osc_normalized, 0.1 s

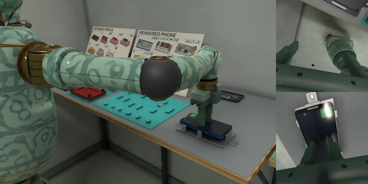R 416 -554 47, 1 0 -100, 98 -18 1, 30. L 352 375 212, 0 0 -100, 0 -100 0, 110. Base. Camera -289 -800 463, 74 55 -38, 57 -82 -7

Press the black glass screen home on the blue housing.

[0.000, 0.000, 0.000, 0.000, 0.000, 0.000, 0.45, 0.000, 0.000, 0.000, 0.000, 0.000, 0.000, -1.00, 0.000, 0.000, 0.000]
